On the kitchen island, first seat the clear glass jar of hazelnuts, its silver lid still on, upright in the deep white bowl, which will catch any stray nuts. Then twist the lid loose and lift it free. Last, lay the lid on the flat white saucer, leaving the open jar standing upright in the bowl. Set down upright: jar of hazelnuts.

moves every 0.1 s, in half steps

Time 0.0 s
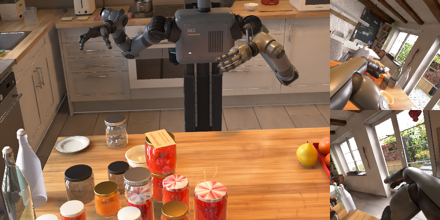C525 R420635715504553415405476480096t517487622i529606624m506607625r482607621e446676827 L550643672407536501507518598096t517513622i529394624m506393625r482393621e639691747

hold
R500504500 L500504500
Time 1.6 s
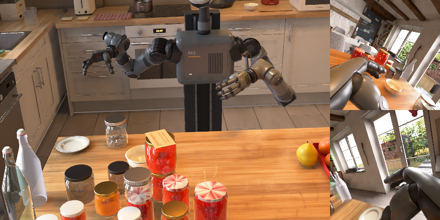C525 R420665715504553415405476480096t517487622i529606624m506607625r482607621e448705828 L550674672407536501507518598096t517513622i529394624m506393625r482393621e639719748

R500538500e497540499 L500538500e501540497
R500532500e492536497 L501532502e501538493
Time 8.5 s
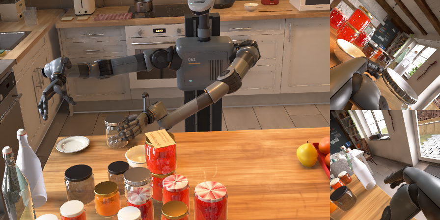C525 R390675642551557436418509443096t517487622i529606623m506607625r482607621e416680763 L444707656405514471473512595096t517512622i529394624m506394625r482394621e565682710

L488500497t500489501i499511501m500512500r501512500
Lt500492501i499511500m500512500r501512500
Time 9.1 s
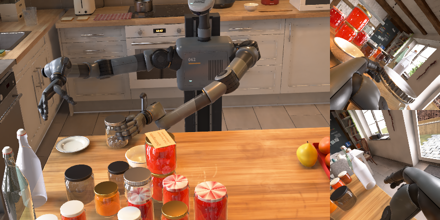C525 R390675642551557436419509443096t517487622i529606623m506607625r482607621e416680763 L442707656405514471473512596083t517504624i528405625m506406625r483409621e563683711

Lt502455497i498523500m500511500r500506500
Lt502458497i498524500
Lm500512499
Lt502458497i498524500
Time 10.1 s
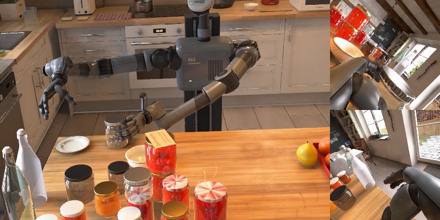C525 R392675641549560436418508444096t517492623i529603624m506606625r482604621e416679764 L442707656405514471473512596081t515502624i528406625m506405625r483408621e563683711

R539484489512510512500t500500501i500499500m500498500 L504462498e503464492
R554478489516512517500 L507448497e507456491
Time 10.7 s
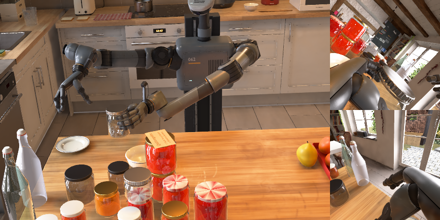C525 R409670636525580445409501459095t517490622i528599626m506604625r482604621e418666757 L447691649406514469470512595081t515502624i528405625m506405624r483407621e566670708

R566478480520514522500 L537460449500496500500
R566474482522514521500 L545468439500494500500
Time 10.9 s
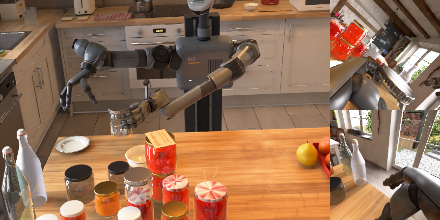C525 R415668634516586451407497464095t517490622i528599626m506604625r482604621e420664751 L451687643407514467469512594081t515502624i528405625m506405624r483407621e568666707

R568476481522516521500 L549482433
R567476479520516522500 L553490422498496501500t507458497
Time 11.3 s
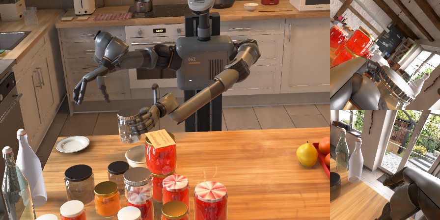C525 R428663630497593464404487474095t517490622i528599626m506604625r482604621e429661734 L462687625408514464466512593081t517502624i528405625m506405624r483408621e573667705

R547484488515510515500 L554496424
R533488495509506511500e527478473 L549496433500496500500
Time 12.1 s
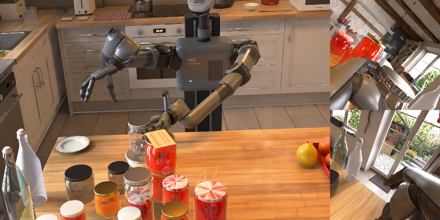C525 R433662629489595471404482477095t517490622i528599626m506604625r482604621e435657727 L472687610409514462463511592081t517502624i528405625m506405624r483408621e574672705

hold
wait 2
R503496503 L503492503
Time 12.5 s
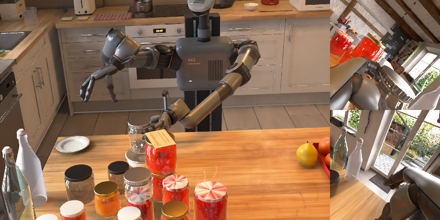C525 R433662629489595471404482477095t517490622i528599626m506604625r482604621e435657727 L472687610409514462463511592081t517502624i528405625m506405624r483408621e574672705

R504496505 L504490505
hold
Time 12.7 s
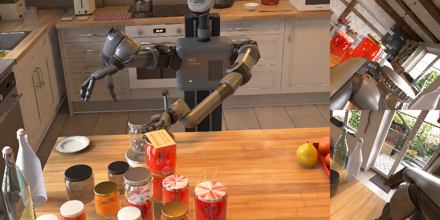C525 R433662629489595471404482477095t517490622i528599626m506604625r482604621e435656727 L472687610409514461463511592081t517502624i528405625m506405624r483408621e575672705

hold
hold
R504498500 L501500502
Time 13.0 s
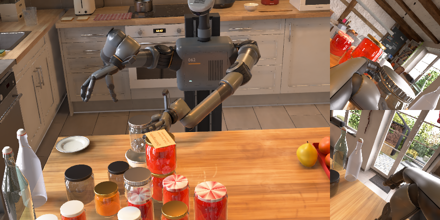C525 R434661629489595471404482477095t517490622i528599626m506604625r482604621e435656727 L472686610409514461463511592081t517502624i528405625m506405624r483408621e575672705

R513500499502500499500e508488492 L502504504
R531506491507500497500e520482485 L502512504
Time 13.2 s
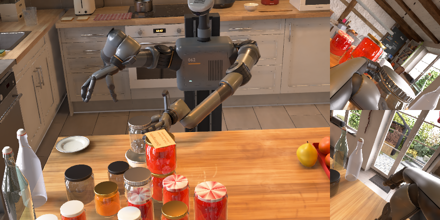C525 R434662628490595471404483477095t517490622i528599626m506604625r482604621e436656726 L472687610409514461463512592081t517502624i528405625m506405624r483408621e575672705

R546512484512500497500e532482473 L502520504499500503500
R562518477514500496500e545478463 L502528504
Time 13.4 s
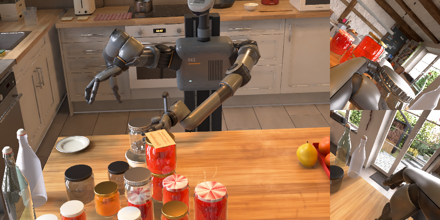C525 R439663627491597475404485476095t517490622i528599626m506604625r482604621e439654723 L472690610409514461463512592081t517502624i528405625m506405624r483408621e574674705

R571522473515500495500e555474461 L502530504501500502500
R575522472517500495500e564476461 L502528504
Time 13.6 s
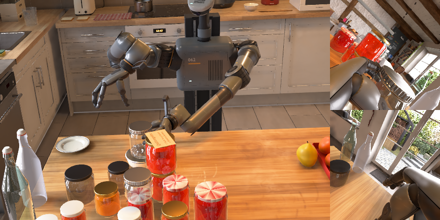C525 R447666623493598481404488475095t517490622i528599626m506604625r482604621e445651719 L472694610409513462463511592081t517502624i528405625m506405624r483408621e574676705

R574520474516500493500e569484459 L502528504
R574520474515500494500e577490456 L501524502
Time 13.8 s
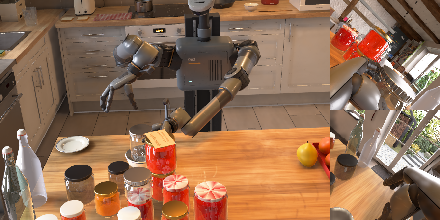C525 R455669620496599488404493475095t517490622i528599626m506604625r482604621e453649714 L472697610409513461463511592081t517502624i528405625m506405624r483408621e573679706

R571522473515500495500 L501524502
R563520475514500496500 L503512501
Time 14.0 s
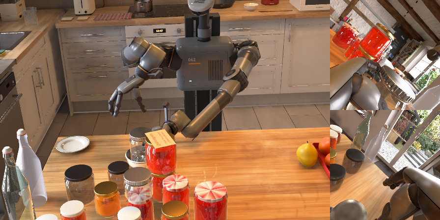C525 R462671617498600494403496474095t517490622i528599626m506604625r482604621e462648710 L472700610409513462463511592081t517502624i528405625m506405624r483408621e572681707

R553516481511500495500 L503504503
R535508491507500497500 L502498504
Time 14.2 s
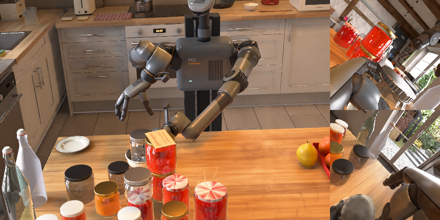C525 R468673615499600499403499474095t517490622i528599626m506604625r482604621e471647707 L472701610409513462463511592081t517502624i528405625m506405624r483408621e572681707

R519502498
hold
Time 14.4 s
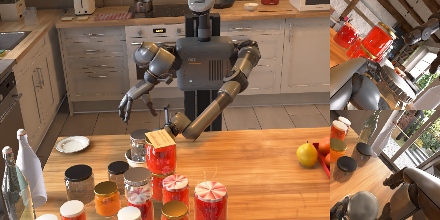C525 R471674614500600500403500474095t517490622i528599626m506604625r482604621e475647706 L472701610409513462463511592081t517502624i528405625m506405624r483408621e572682707

R501498502500500500500 L499496503
hold
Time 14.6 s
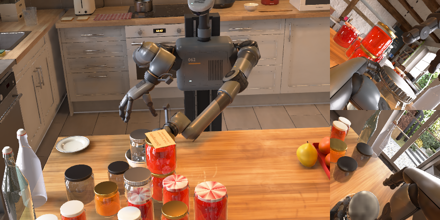C525 R471674614500600500403500474095t517490622i528599626m506604625r482604621e475647706 L472701610409513462463511592081t517502624i528405625m506405624r483408621e572682707

R503498501
hold
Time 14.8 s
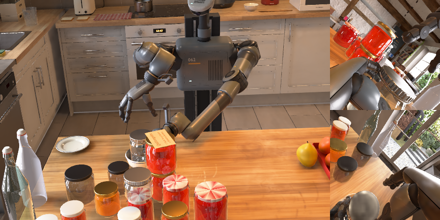C525 R471674614500600501403500474095t517490622i528599626m506604625r482604621e475647706 L472702610409513462463511592081t517502624i528405625m506405624r483408621e572682707

hold
hold
L501498502
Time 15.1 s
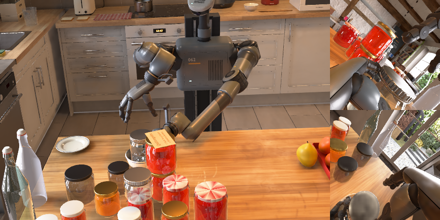C525 R471674614500600500403500474095t517490622i528599626m506604625r482604621e475647706 L472701610409513462463511592081t517502624i528405625m506405624r483408621e572682707

L501502502
L502506504
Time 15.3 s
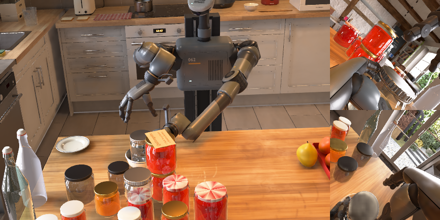C525 R471674614500600500403500474095t517490622i528600626m506604625r482604621e475647706 L472703610409513462463511592081t517502624i528405625m506405624r483408621e571682707

L502504504
L501504502
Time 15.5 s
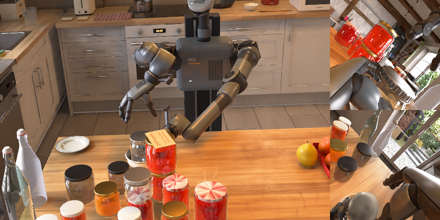C525 R471674614500600500403500474096t517490622i528600626m506604625r482604621e475647706 L472703610409513462463511592081t517502624i528405625m506405624r483408621e571683707

L501504502t505459497r500508501
L501506502
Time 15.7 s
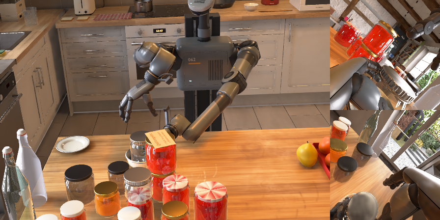C525 R471674614500600500403500474096t517490622i528600626m506604625r482604621e475647706 L472703610409513461463511592081t518502624i528405625m506406624r483408621e571683708

L501496502500500500500
Li498524500m499511500r500506500
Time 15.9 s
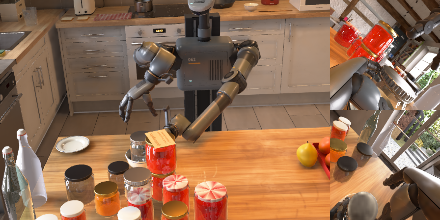C525 R471674614500600500403500474096t517490622i528600626m506604625r482604621e475647706 L472703611409513462463512592081t518502624i528405625m506406624r483408621e571683708

hold
hold
hold
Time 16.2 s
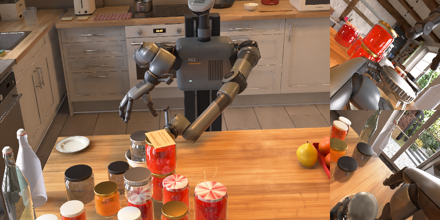C525 R471674614500600500403500474096t517490622i528600625m506604625r482604621e475647706 L472703611409513462463511592081t518502624i528405625m506405625r483408621e571683708

hold
hold
L501498502
L501500502
Lt503459497i498524500r500507500
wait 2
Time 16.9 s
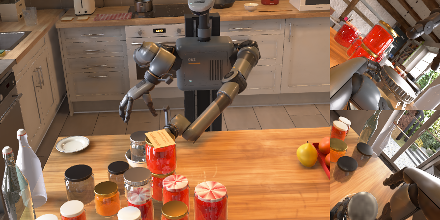C525 R471674614500600500403500474096t517490622i528600625m506604625r482604621e475647706 L472703610409513461463512592081t518502624i528405625m506405625r483408621e571683708

R502504499t500501501i500503499m500499500r500499500
R503512497
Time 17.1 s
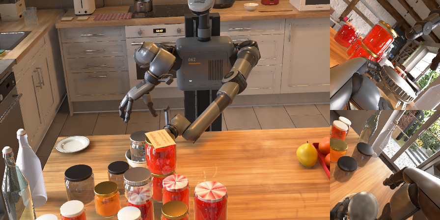C525 R471674614500600500403500474095t517490623i528600625m506604625r482604621e476647706 L472703611409513461463512592081t518502624i528405625m506405625r483408621e571683708

R503526492m500499500
R504538489 Lt501459497i498524500r500507500
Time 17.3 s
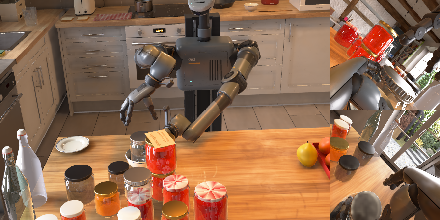C525 R471678613500600500403500474094t517491623i528600625m506604625r482603621e476648705 L472703611409513461463512592081t518502624i528405625m506405625r483408621e571683708

R503546488
R503548486501500502500t500499500
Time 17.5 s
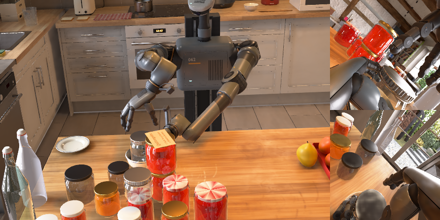C525 R471683612500600501403500474094t517491623i528600625m506604625r482603621e477651705 L472703611409513461463511592081t518502624i528405625m506405625r483408621e571683708

R503544488
R503538492 L501500502
